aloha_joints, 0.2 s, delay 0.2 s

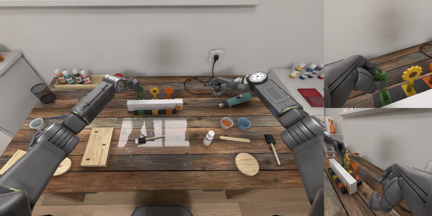R joints 55 38 -54 45 121 -57 -40, 642 -245 922, -10 59 -80, 88 43 21, 12, tips 15 22 91, 15 57 91, 5 37 62, -8 34 55, -18 33 50. L joints 48 22 -47 61 43 -42 43, 693 122 886, 10 -46 -88, -99 -14 -4, 4, tips 12 -32 104, 20 -48 105, 5 -49 106, -8 -34 54, -18 -32 49. Torso joints 776. Base. Head 0 52. Camera 131 -1 1439, 62 0 -79, 0 -100 0
[0.842, 0.379, -0.817, 1.073, 0.757, -0.739, 0.745, 0.05, 0.012, -0.032, 0.104, 0.020, -0.048, 0.105, 0.005, -0.049, 0.106, -0.008, -0.034, 0.054, -0.018, -0.032, 0.049, 0.967, 0.656, -0.943, 0.784, 2.119, -0.988, -0.706, 0.15, 0.015, 0.022, 0.091, 0.015, 0.057, 0.091, 0.005, 0.037, 0.062, -0.008, 0.034, 0.055, -0.018, 0.033, 0.050, 0.776, 0.000, 0.000, 0.000, 0.001, 0.901]

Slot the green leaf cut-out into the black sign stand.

[0.834, 0.372, -0.819, 1.051, 0.759, -0.717, 0.733, 0.00, 0.013, -0.034, 0.103, 0.020, -0.046, 0.105, 0.005, -0.048, 0.105, -0.008, -0.034, 0.054, -0.018, -0.032, 0.049, 0.967, 0.655, -0.943, 0.784, 2.120, -0.988, -0.706, 0.16, 0.015, 0.021, 0.091, 0.015, 0.057, 0.092, 0.005, 0.036, 0.062, -0.008, 0.034, 0.055, -0.018, 0.033, 0.050, 0.776, 0.000, 0.000, 0.000, 0.001, 0.901]
